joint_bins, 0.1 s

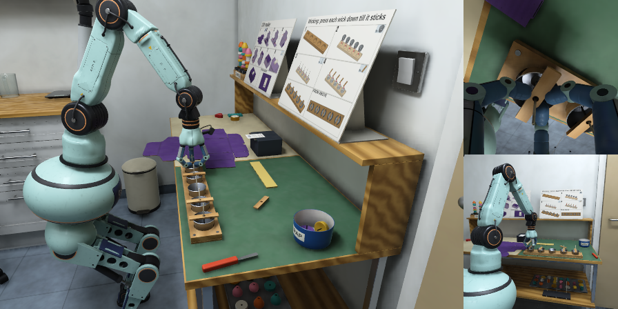R joints 21 9 125 7 35 64, 328 -133 42, -1 0 -100, 0 -100 0, 16, tips 0 -20 133, 11 8 131, -11 8 131. Torso joints 152. Base. Camera 255 -1170 503, 19 91 -38, 98 -21 -1

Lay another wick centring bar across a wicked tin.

128 127 128 128 130 128 32 128 125 129 132 130 129 124 130 129 128 128 128 128
